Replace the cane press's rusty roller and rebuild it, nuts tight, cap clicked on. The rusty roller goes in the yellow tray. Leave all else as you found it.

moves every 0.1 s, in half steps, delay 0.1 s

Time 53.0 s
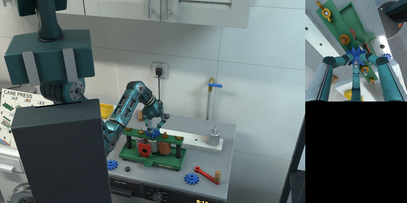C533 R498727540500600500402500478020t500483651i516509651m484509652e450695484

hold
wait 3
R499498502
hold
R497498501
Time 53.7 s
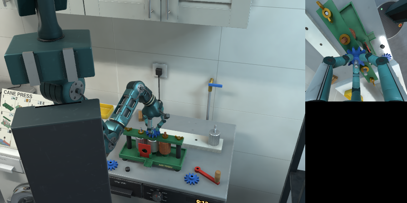C533 R498726540500600500402500478020t500483651i516509651m484509651e450695484

R497500501
hold
R500496500
R500480500
R499460502
R499446502
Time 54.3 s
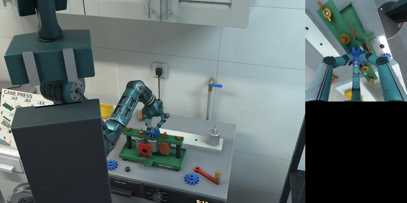C533 R498725540500600500402500478020t500483651i516509651m484509651e450695484

R496440498t500513493i484490490m517489490
R489442494
R476452489i484490490m517489490
R451480478m517489490
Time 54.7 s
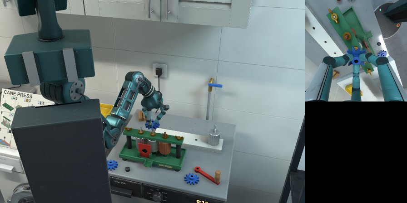C533 R496712540500600501402501478020t500483651i515509651m484509651e452692489

R423512465m516489490
R405540462m516489490
R398550470i484490490m516489490
R398556483i484490490m516489490
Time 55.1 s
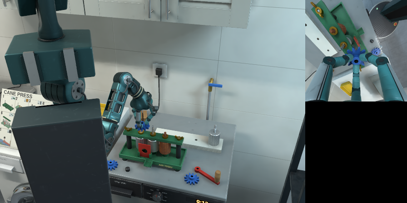C533 R483714534501600501402501478020t500483651i515509651m484509651e444697482

R396558494i484490490m516489490
R396558503i484490490m516489490
R397556510i484490490m516488490
R396556512i484490490m516488490
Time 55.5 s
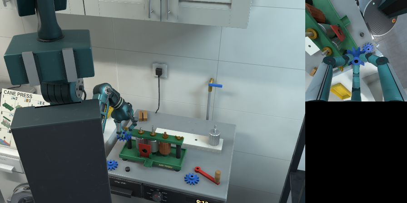C533 R462726532501600500402501478020t500483651i515509651m484509651e435701471

R395556513i484490491m516488490
R395556513i484490491m516488490
R396556516i485490491m516488490
R397556514i484490490m516488490
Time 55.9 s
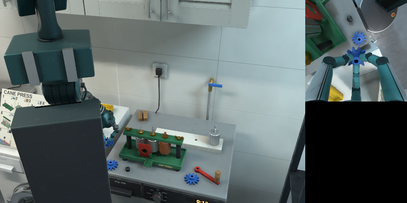C533 R440737535501600500402501478020t500483651i515509651m484509651e430701469

R398560515i484490490m516488490
R402566513i485490491m516488490
R411572513i485490491m516488490
R439568508i485489491m516488490
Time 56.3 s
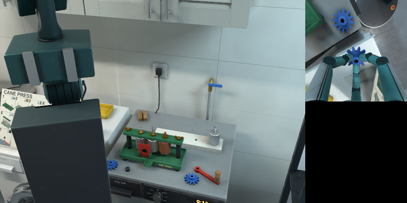C533 R420750537501600500402501478020t500483651i515509651m484509651e424700472

R466558504i485489491m516488490
R490542501i485489491m516488490
R500530500i485489491m516488490
R502516501i485489491m516488490
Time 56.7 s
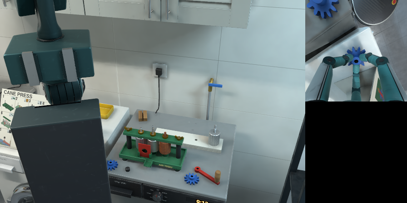C533 R411762539501600500402501478020t500483651i515509651m484509651e421699475

Ri485489491m516488490
R500500500i485489491m516488490
Ri485489491m516488490
Ri485489491m516487490
